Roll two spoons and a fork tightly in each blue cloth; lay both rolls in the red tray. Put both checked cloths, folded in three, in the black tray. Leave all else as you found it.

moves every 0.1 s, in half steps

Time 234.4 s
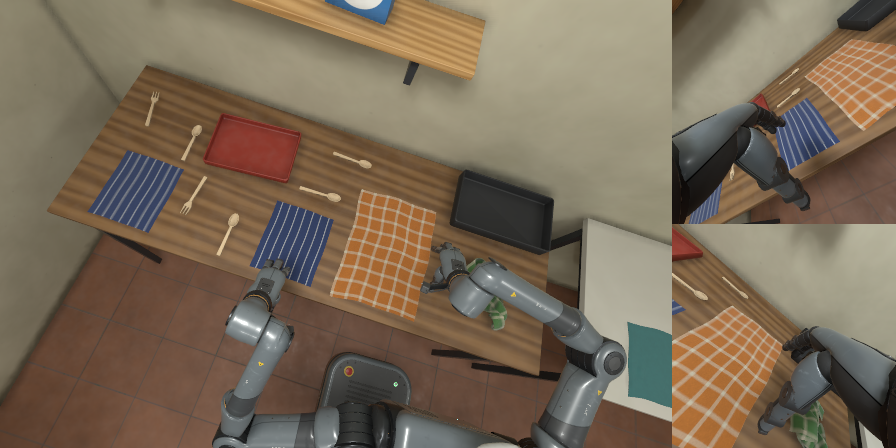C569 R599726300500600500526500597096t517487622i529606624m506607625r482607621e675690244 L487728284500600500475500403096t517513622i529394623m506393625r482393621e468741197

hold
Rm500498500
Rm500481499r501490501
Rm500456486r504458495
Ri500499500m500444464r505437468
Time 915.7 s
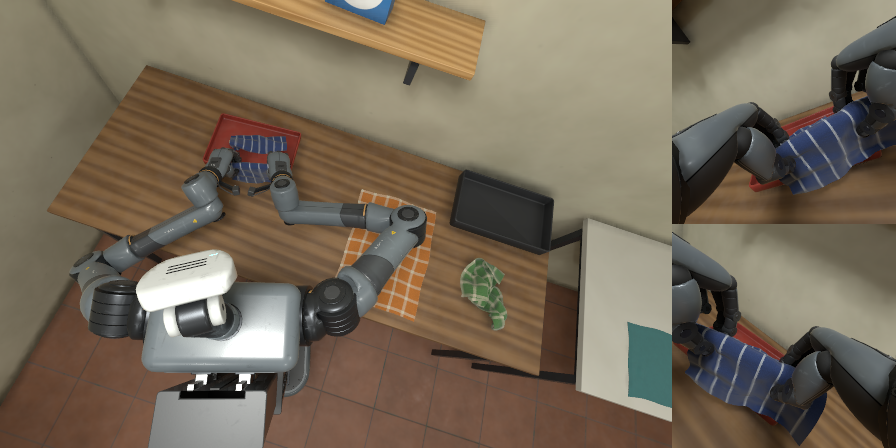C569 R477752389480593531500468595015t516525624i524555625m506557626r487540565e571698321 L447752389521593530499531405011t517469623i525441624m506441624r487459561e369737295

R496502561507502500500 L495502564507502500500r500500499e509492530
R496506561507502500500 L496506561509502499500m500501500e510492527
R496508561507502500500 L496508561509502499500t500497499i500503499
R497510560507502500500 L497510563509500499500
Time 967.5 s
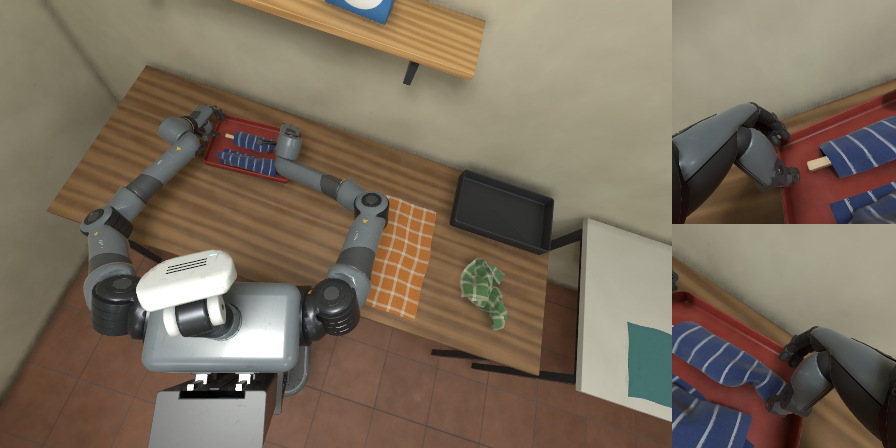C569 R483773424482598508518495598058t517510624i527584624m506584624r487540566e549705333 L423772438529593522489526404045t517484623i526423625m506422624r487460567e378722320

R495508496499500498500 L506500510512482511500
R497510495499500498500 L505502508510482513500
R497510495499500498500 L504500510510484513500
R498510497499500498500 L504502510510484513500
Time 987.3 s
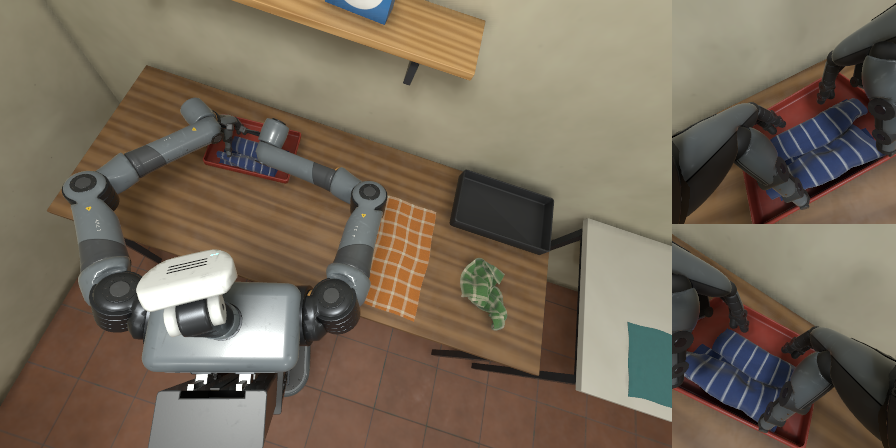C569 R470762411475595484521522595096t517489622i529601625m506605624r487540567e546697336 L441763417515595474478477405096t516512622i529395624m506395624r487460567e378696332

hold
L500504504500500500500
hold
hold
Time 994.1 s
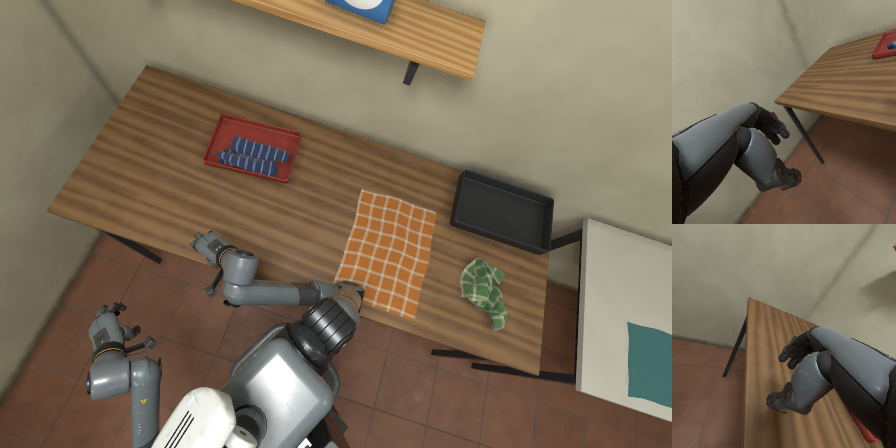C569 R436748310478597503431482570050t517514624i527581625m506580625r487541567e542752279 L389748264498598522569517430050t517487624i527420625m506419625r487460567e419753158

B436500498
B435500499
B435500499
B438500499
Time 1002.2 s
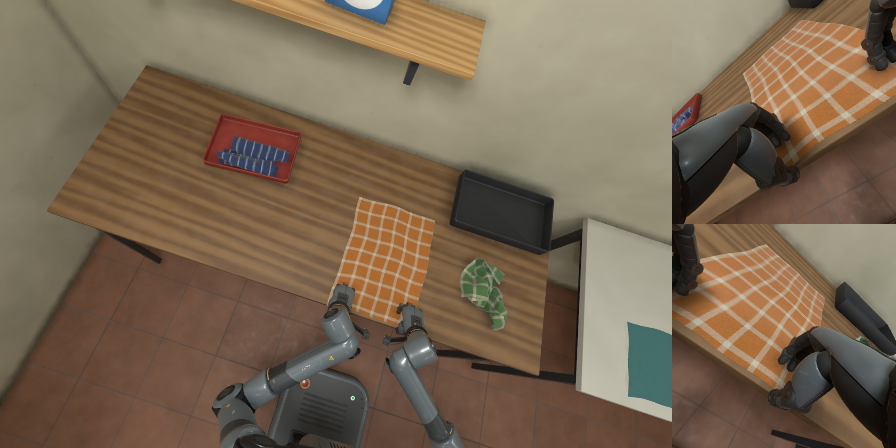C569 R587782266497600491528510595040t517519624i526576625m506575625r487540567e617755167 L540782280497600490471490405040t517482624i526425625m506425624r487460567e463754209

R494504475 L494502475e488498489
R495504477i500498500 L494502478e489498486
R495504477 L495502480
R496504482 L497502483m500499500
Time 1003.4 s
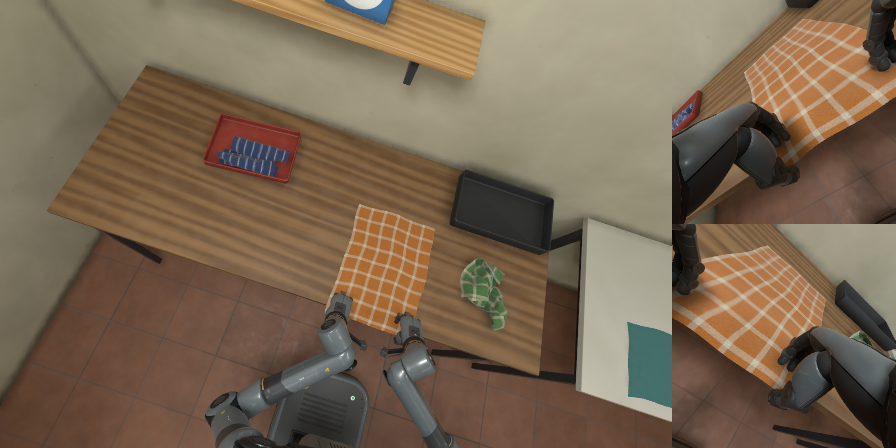C569 R585782259497600491528510595040t517519624i526575625m506575625r487540567e617755161 L538782273497600490471490405041t517482624i526425625m506425625r487460567e460754205

R501494497i501507500 L500494500i501493500m500492500
R500492496506500499500i501508500 L501490497506498499500m500492500
R500490496517502497500i500503500 L500490496517500494500t500502500i500498500m500497500
R499494491525502494500 L497492492524500490500m500501500
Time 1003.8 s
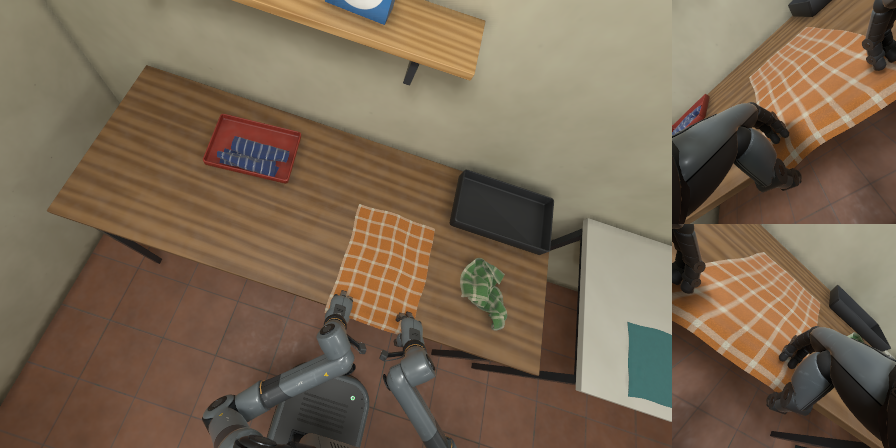C569 R586780259498600498529502596052t517513624i527582625m506581625r487540567e617755158 L538781273500600498471498404053t517488624i527418625m506417625r487460567e458754203

R498496489529500494500i500499500 L497494492528500488500i500501500
R499500491532500494500i500499500 L497498492529500487500
R499504491532500494500i500499500 L497502495530500488500
R499508491532500494500 L499506494530500488500
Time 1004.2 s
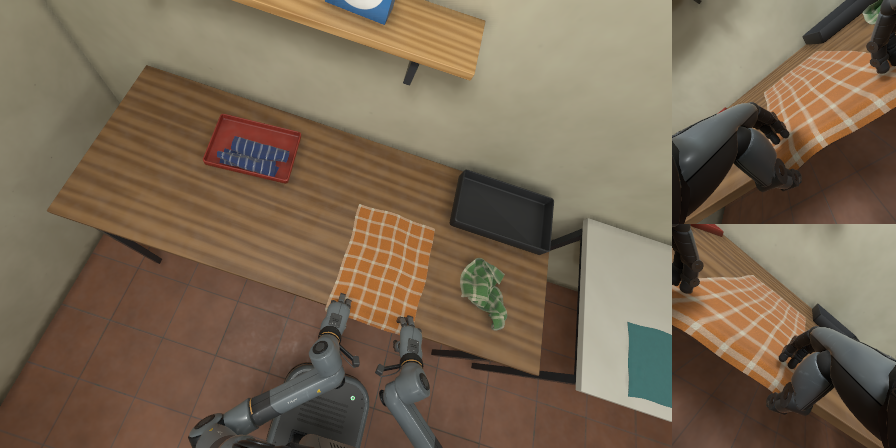C569 R586780257503598521529479593052t517513624i527581625m506581625r487540567e618753146 L538780272509598520472522407052t517488624i527419625m506418625r487460567e452752193

R499510491532500494500e504484450 L497508492529502487500
R499510491532500494500 L496510493529502487500
R499512491531498493500 L495512496530500488500e488488451
R499514494531498493500 L497514495530500488500
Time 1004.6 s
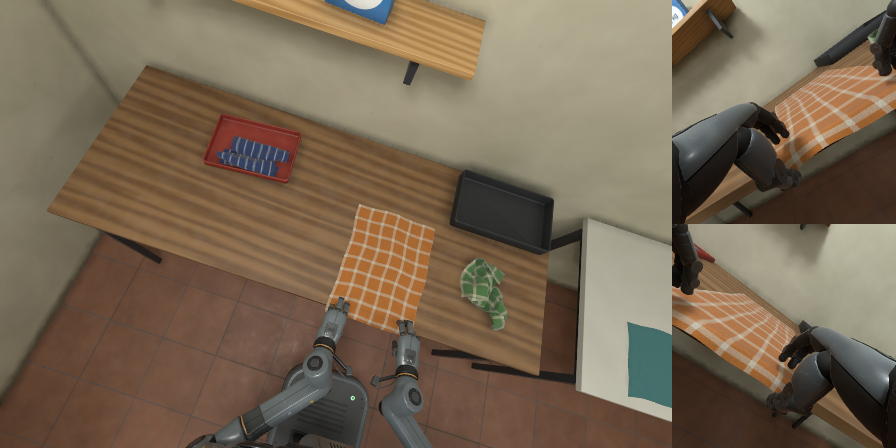C569 R585782256508590543527456586052t517513624i527581625m506581625r487540567e618750136 L537782271518590540474544414052t517488624i527419625m506419625r487460567e448749182

R500516496532498494500 L498514497530500488500
R499516498532498494500 L497514499530500488500
R500518500531498493500 L498516501530502488500
R501516506529498494500 L501518506527502490500
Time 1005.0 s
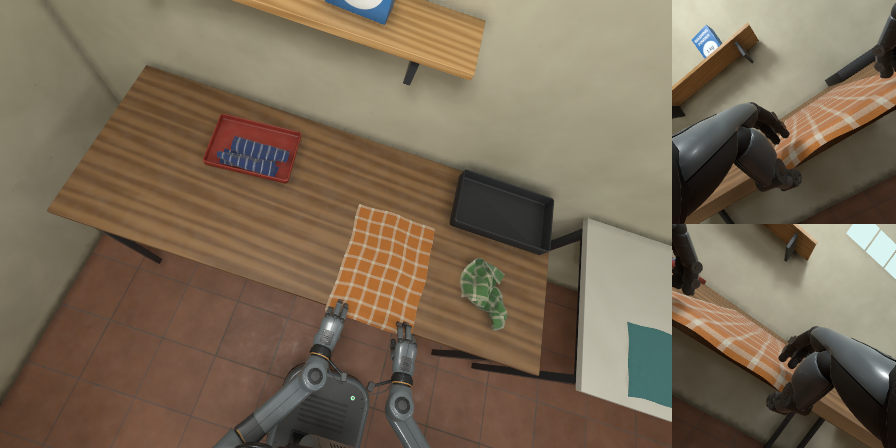C569 R585785256511579561523439576052t517513624i527581625m506581625r487540567e617748132 L537784271525579556477562425052t517488624i527419625m506419625r487460567e449748173

R503514512525498494500 L503516512523502491500
R504508518518498496500 L506510517519502493500
R505504523511500498500 L506504522511502495500
R506496522506500499500 L506494522505500497500
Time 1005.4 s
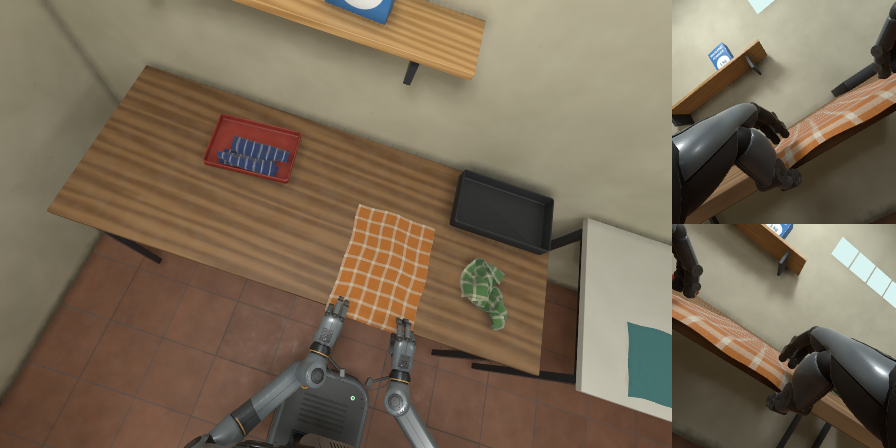C569 R586787261513569571521428566052t517513624i527581625m506581625r487540567e620749136 L539787276530569566479572434052t517488624i527419625m506419625r487460567e447748181

R505484516504500500500 L505484516503500498500
R503478508 L503478508
R502474503 L500474504
R501474502 L498474501
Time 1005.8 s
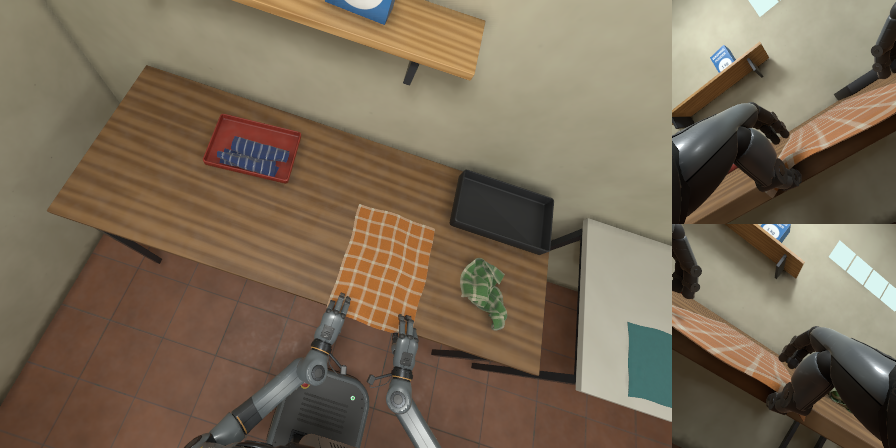C569 R587782262513568572520427565052t517513624i527581625m506581625r487540567e620749137 L539782277530568567480573435052t517488624i527419625m506419625r487460567e447748182

R500474500 L498472501
R501474502 L501476502
R502478503 L502478503
R500484504 L501484502
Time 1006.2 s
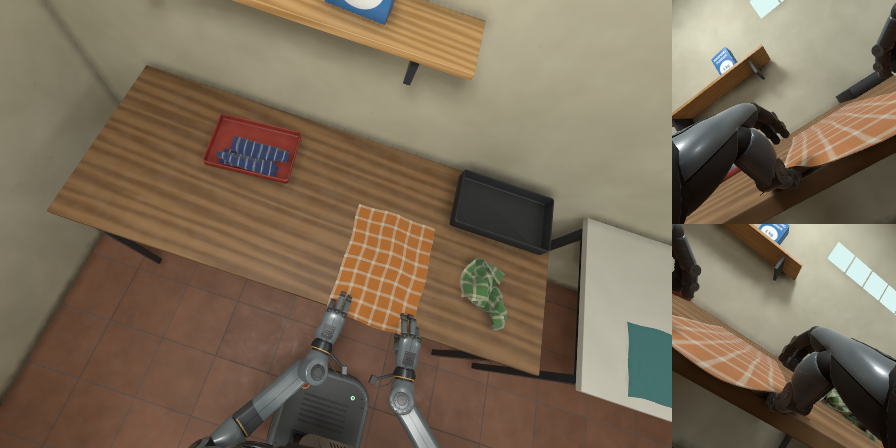C569 R587777263513568572520427565052t517513624i527581625m506581625r487540567e620749136 L539777278530568567480573435052t517488624i527419625m506419625r487460567e448748180

R499490503 L499488503
R498492501 L499494503
hold
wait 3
R501502497t500501500i500499500m500499500 L501502497t500499500i500501500m500502500
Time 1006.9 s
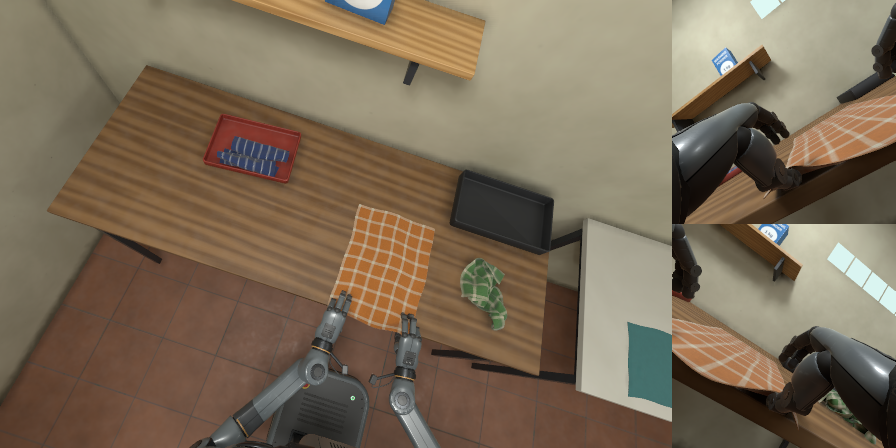C569 R587776263513568572520427565052t517513624i527581625m506581625r487540567e620749136 L539776278530568567480573435052t517488624i527419625m506419625r487460567e448748179

R500504496t500505500i500495500m500495500 L500504496t500495500i500505500m500505500
R500506496 L497504495m500505500
R498504497t500505500i500495500m500495500 L498504497t500495500i500505500m500506500
R498504497t500504500i500495500m500495500 L498504497t500496500i499505500m500506500
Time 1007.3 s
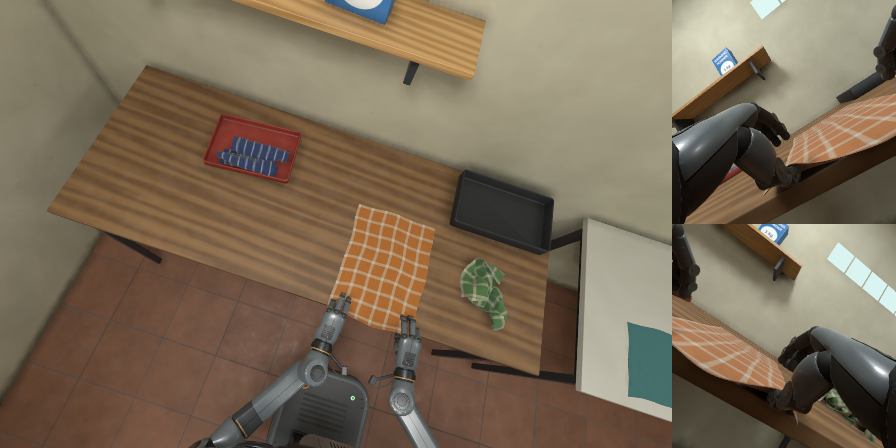C569 R587777262513568572520427565043t517517624i526577625m506576625r487540567e620749136 L539777277530568567480573435043t517483624i526424625m506424625r487460567e448748179

R498504497t500504500i500495500m500495500 L500504496t500496500i499505500m500506500
R500504496t500504500i500495500m500495500 L500504496t500496500i499505500m500506500
R500504496t500504500i500495500m500495500 L500504496t500496500i499506500m500506500
R500504496t500504500i500495500m500495500 L498506497t500496500i499506500m500506500
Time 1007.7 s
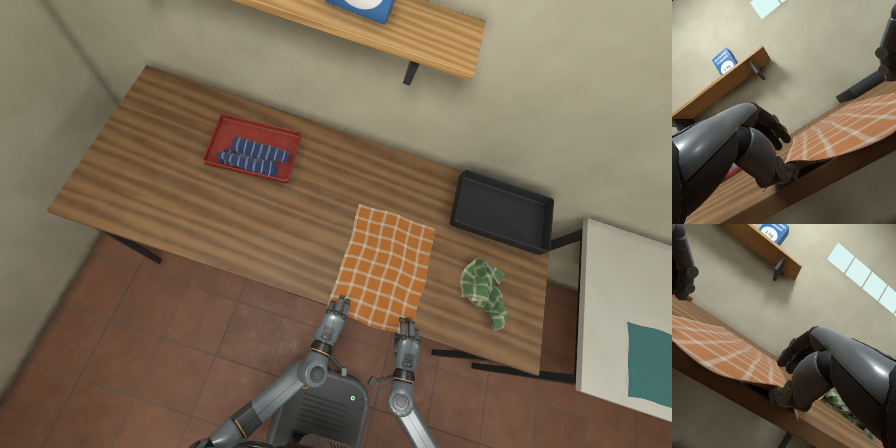C569 R587778262513568572520427565034t517521624i526571625m506571625r487540567e620748135 L539777277530568567480573435033t517479624i526429625m506430625r487460567e447748179

R500504496t500505500i500495500m500495500 L498506497t500495500i499506500m500506500
R498506497t500505500i499495500m500495500 L500504496t500495500i499506500m500506500
R498506497t500505500i499495500m500495500 L500504496t500495500i499506500m500506500
R500504496t500505500i499495500m500495500 L500504496t500495500i499506500m500506500
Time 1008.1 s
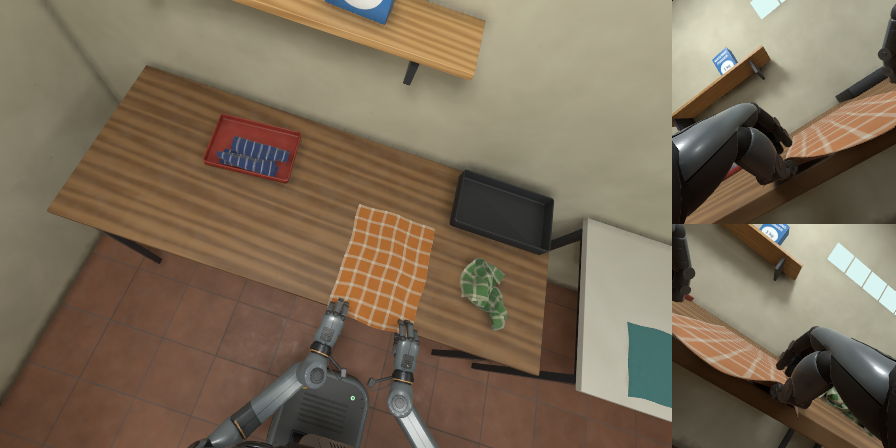C569 R586779261513568572520427565021t517527624i525564625m506564625r487540567e620748135 L538779276530568567480573435019t517474624i525438625m506439625r487460567e447747179

R500504496t500505500i499494500m500495500 L500504496t500495500i499506500m500506500
R500504496t500505500i499494500m500495500 L500504496t500495500i499506500m500506500
R500504496t500505500i499494500m500495500 L498504497t500494500i499507500m500506500
R498504497t500505500i499494500m500495500 L498504497t500494500i499507500m500506500
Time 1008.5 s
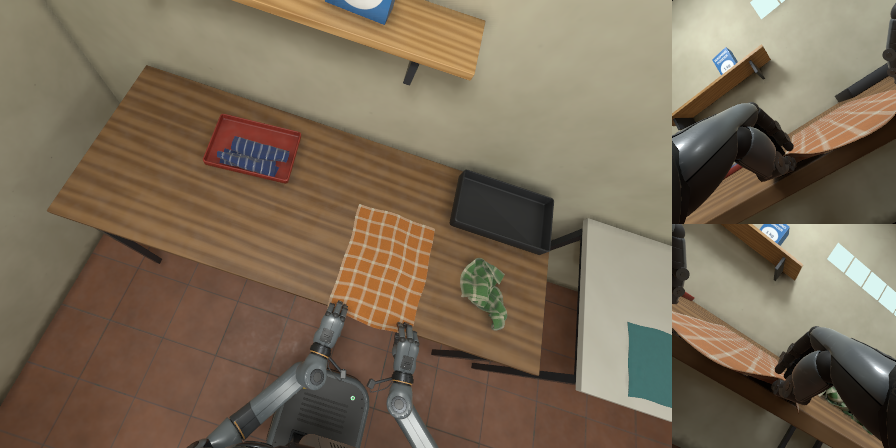C569 R586780260513568572520427565009t517533624i524557625m506558625r487540567e620748134 L538780275530568567480573435006t517468624i524445625m506446625r487460567e446747179

R498504497t500506500i499494500m500495500 L498504497t500494500i499507499m500506500
R498504497t500506500i499493500m500495500 Lt500494499i500506498m500505499
Rt500506500i499493499m500494500 L499502498t500494500
Rt500506500m500494500
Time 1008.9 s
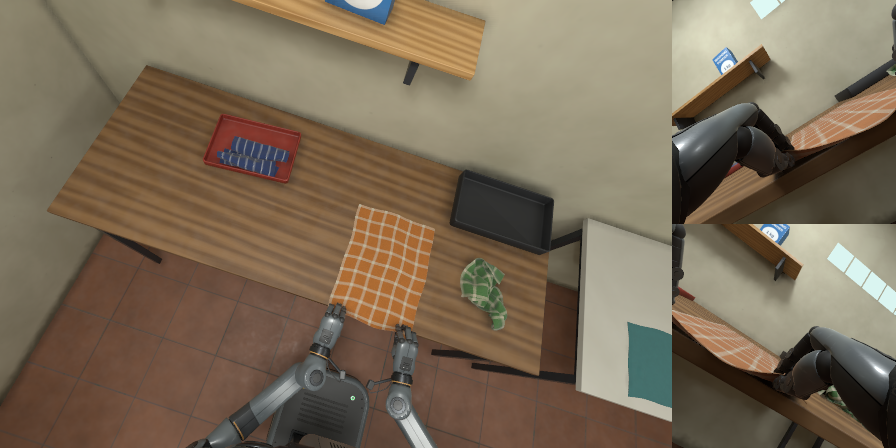C569 R586780259513568572520427565000t517537625i524552625m506552625r487540567e620748134 L538780274530568567480573435000t516464624i524449625m506451625r487460567e446747179

Rt500508499 Lt501494498m500504498r500500499
Rt501508497m500497498r500500499 Lt501489496i499506498m500506497r500500497
Rt501513496i499492498m500495497r500500497 Lt501488496i499507498
Rt501514495m500494496 Lr500500497
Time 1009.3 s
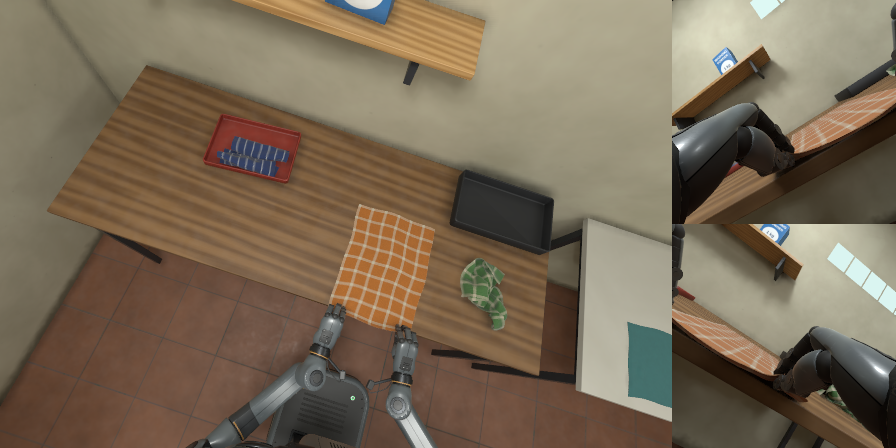C569 R586780259513568572520427565000t516537625i524551625m506550625r487540566e620748134 L538780274530568567480573435000t516463624i524450625m506452625r487460565e446747179

Rm500494497r500500497 Lr500500497
Rt502514496r500500497 Lr500500497
Rr500500497 Lr500500497
Rr500500497 Lr500500497
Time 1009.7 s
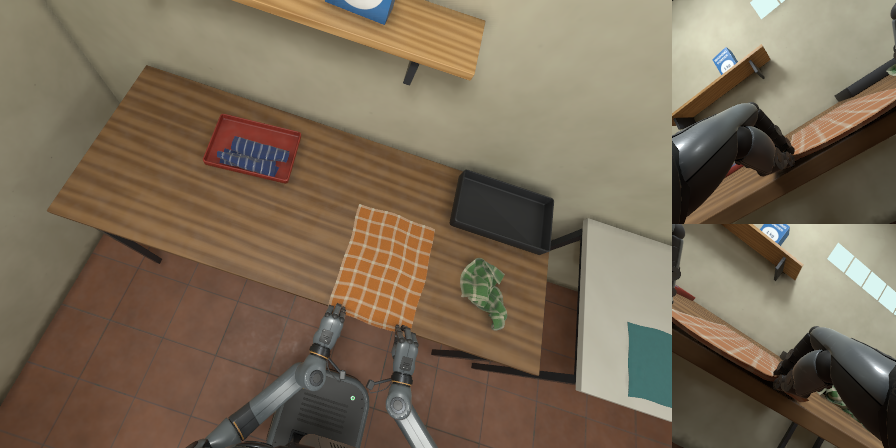C569 R586780259513568572520427565000t516537625i524550625m506550625r487540562e620748134 L538780274530568567480573435000t516464624i524451624m506452625r487460561e446747179

R499498494r500500497 L499498494
R496496486 L496496486r500499497
R494492478r500501497 L494492478
R492490472 L492490472
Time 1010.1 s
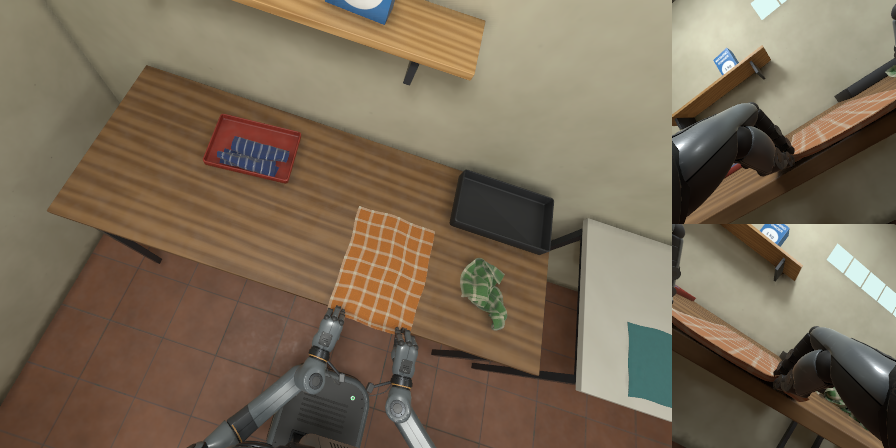C569 R585779257513568572520427565000t516537625i524550625m506550625r487541559e620747132 L537779272530568567480573435000t516464624i524451624m506452625r487459558e444746177

R491490470r500501498 L493490469r500499499
R491490470r500501499 L493488469
R492488472r500501499 L491490470r500499499
R492488472r500501499 L492488472
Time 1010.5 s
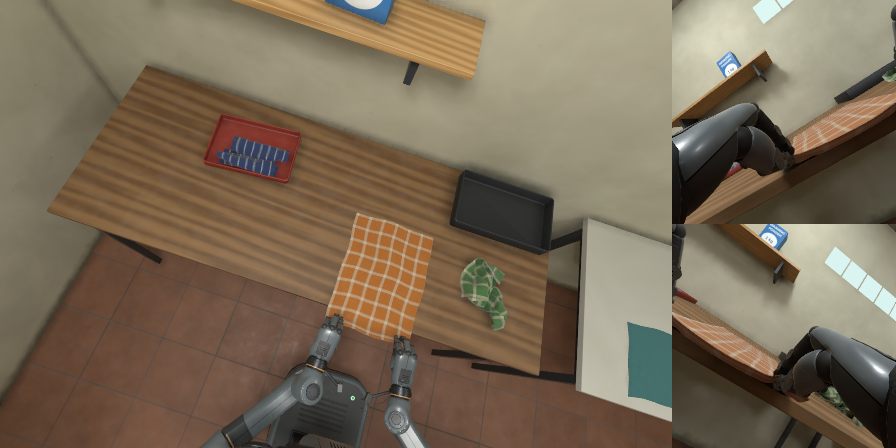C569 R583777250513568572520427565000t516537625i524550625m506550625r487542557e621744127 L535777265530568567480573435000t516464624i524451624m506452625r487458557e441742173

R491488470 L492488472
R491486470 L492486472
R490486473 L490484473
R490484473 L490486473
